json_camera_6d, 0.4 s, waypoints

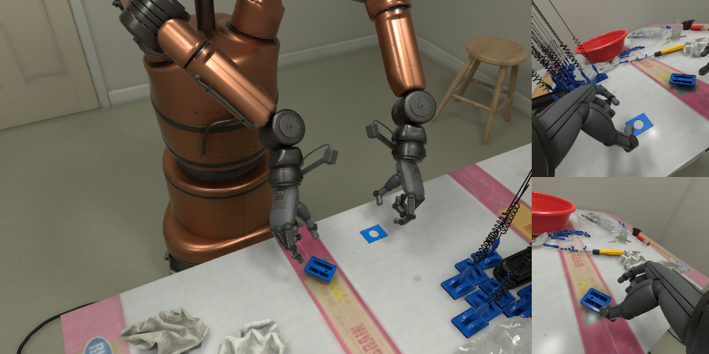R 74 126 777, 48 81 35, -50 57 -65, 35, tips 13 6 105, 13 70 105, 5 37 62, -8 34 55. L 240 74 855, -48 78 40, -42 -60 68, 28, tips 13 -12 92, 13 -67 93, 5 -37 62, -8 -34 55. Camera 678, 0 -75 -67
{"right": {"position": [0.074, 0.126, 0.777], "rotation": [0.723, -0.137, -0.678, -0.501, 0.572, -0.649], "gripper": 0.035, "thumb": [0.013, 0.006, 0.105], "index": [0.013, 0.070, 0.105], "middle": [0.005, 0.037, 0.062], "ring": [-0.008, 0.034, 0.055]}, "left": {"position": [0.240, 0.074, 0.855], "rotation": [-0.773, -0.161, -0.614, -0.415, -0.603, 0.681], "gripper": 0.028, "thumb": [0.013, -0.012, 0.092], "index": [0.013, -0.067, 0.093], "middle": [0.005, -0.037, 0.062], "ring": [-0.008, -0.034, 0.055]}}

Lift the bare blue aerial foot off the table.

{"right": {"position": [0.086, 0.163, 0.807], "rotation": [0.726, -0.140, -0.673, -0.493, 0.575, -0.652], "gripper": 0.037, "thumb": [0.013, 0.005, 0.105], "index": [0.013, 0.073, 0.105], "middle": [0.005, 0.037, 0.062], "ring": [-0.008, 0.034, 0.055]}, "left": {"position": [0.236, 0.116, 0.890], "rotation": [-0.766, -0.151, -0.624, -0.431, -0.599, 0.675], "gripper": 0.030, "thumb": [0.013, -0.010, 0.091], "index": [0.013, -0.069, 0.092], "middle": [0.005, -0.037, 0.062], "ring": [-0.008, -0.034, 0.055]}}
